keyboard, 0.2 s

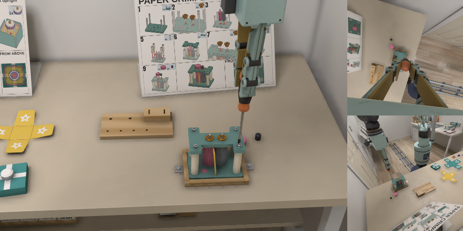R 150 578 823, 0 100 0, 17 0 -99, 29. Base. Camera 869, 0 63 77, 100 0 0

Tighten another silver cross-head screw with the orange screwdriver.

> s1 q18 x8
